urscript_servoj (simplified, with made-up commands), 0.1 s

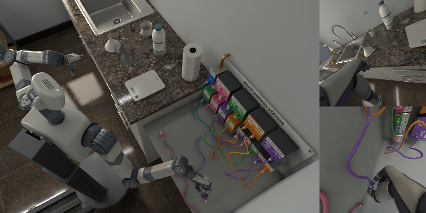R joints -8 18 67 113 -16 -78 -32, 127 -746 50, -61 -46 -64, 62 -78 -3, 2, tips 15 35 124, 16 60 125, 6 44 70, -10 40 61, -21 39 56. L joints 93 60 -60 140 79 -102 75, 402 198 271, 0 0 -100, -100 0 0, 96, tips 15 12 123, 21 -106 124, 4 -106 125, -13 -107 122, -28 -104 102. Torso joints 633. Base. Camera -152 -688 1375, 42 26 -87, 47 -88 -4
right: servoj([-0.1425, 0.3205, 1.1779, 1.9759, -0.2868, -1.3597, -0.5596])
right: rq_move(250)
right: set_thumb([0.015, 0.035, 0.124])
right: set_index([0.016, 0.060, 0.125])
right: set_middle([0.006, 0.044, 0.070])
right: set_ring([-0.010, 0.040, 0.061])
right: set_little([-0.021, 0.039, 0.056])
left: servoj([1.6224, 1.0444, -1.0436, 2.4438, 1.3843, -1.7877, 1.3028])
left: rq_move(0)
left: set_thumb([0.015, 0.012, 0.123])
left: set_index([0.021, -0.106, 0.124])
left: set_middle([0.004, -0.106, 0.125])
left: set_ring([-0.013, -0.107, 0.122])
left: set_little([-0.028, -0.104, 0.102])
set_torso([0.633])
set_base([0.000, 0.000, 0.0000])

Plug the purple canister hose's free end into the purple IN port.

right: servoj([-0.2596, 0.3748, 1.2106, 2.0339, -0.0775, -1.3640, -0.7527])
right: rq_move(255)
right: set_thumb([0.016, 0.046, 0.120])
right: set_index([0.018, 0.048, 0.121])
right: set_middle([0.006, 0.044, 0.067])
right: set_ring([-0.010, 0.040, 0.060])
right: set_little([-0.020, 0.040, 0.054])
left: servoj([1.6222, 1.0436, -1.0443, 2.4430, 1.3835, -1.7876, 1.3026])
set_base([0.000, 0.000, 0.0003])
